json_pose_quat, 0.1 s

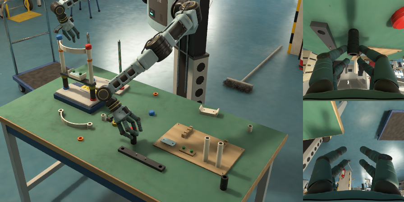R 433 -495 908, -37 -11 -92, 29 -96 -1, 29, tips 18 -23 131, 19 23 131, -19 23 131, -19 -22 131. L 475 439 802, -38 57 -73, -83 -56 -1, 23, tips 19 19 132, 19 -20 132, -19 -17 131, -19 17 131. Base. Camera 1052 1641 1787, -41 -75 -52, -88 48 0
{"right": {"position": [0.433, -0.495, 0.908], "rotation": [0.025, 0.970, 0.144, -0.195], "gripper": 0.029, "thumb": [0.018, -0.023, 0.131], "index": [0.019, 0.023, 0.131], "middle": [-0.019, 0.023, 0.131], "ring": [-0.019, -0.022, 0.131]}, "left": {"position": [0.475, 0.439, 0.802], "rotation": [0.176, -0.821, 0.437, 0.323], "gripper": 0.023, "thumb": [0.019, 0.019, 0.132], "index": [0.019, -0.020, 0.132], "middle": [-0.019, -0.017, 0.131], "ring": [-0.019, 0.017, 0.131]}, "base": [0.000, 0.000, 0.000]}

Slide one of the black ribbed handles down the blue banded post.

{"right": {"gripper": 0.030, "ring": [-0.019, -0.023, 0.131]}, "left": {"gripper": 0.005, "thumb": [0.019, 0.000, 0.123], "index": [0.019, 0.009, 0.117], "middle": [-0.019, 0.009, 0.117], "ring": [-0.019, -0.008, 0.118]}}
